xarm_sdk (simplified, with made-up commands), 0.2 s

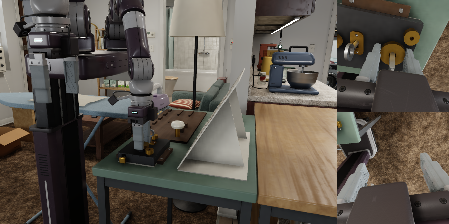R 189 -477 248, 1 1 -100, 0 -100 -1, 94. L 301 -245 56, 0 0 -100, -9 -100 0, 41. Base. Camera 532 -983 352, -19 95 -25, 98 20 1
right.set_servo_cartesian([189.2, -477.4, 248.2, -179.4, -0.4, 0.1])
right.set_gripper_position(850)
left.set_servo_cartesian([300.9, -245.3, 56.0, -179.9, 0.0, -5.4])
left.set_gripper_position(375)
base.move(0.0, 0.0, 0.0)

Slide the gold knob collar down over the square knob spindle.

right.set_servo_cartesian([189.1, -477.5, 248.2, -179.4, -0.4, 0.1])
left.set_servo_cartesian([301.0, -245.2, 55.8, -179.8, 0.0, -5.4])
left.set_gripper_position(610)
base.move(0.1, 0.0, 0.0)
